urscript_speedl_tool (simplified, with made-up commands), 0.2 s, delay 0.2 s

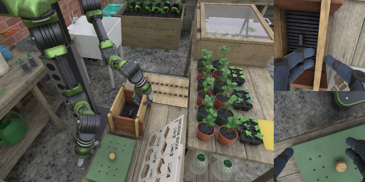R -261 776 330, -6 99 11, 43 -7 90, 99, tips 0 -59 145, 12 58 147, -12 58 147. L -2 695 595, -6 100 3, 97 7 -25, 19, tips 0 18 145, 12 -18 147, -12 -17 146. Base. Camera 864, -3 71 70, 100 4 0

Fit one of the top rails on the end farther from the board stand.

right: speedl(in_tool([0.012, 0.008, -0.094, 0.00, 0.00, 0.00]), a=5)
right: rq_move(54)
right: set_thumb([0.000, 0.000, 0.000])
right: set_index([0.000, 0.000, 0.000])
right: set_middle([0.000, 0.000, 0.000])
left: speedl(in_tool([0.002, -0.006, -0.096, 0.00, 0.00, 0.00]), a=5)
left: rq_move(215)
left: set_thumb([0.000, 0.000, 0.000])
left: set_index([0.000, 0.000, 0.000])
left: set_middle([0.000, 0.000, 0.000])
set_base([0.000, 0.000, 0.00])
